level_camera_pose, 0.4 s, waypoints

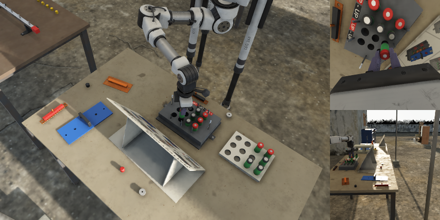R 108 917 665, 0 100 0, 10 0 -100, 25. Base. Camera 1839, 3 81 58, 100 -3 0
R527729416500600500510500400025 B500500500

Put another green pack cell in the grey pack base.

R527733417500600500510500400000
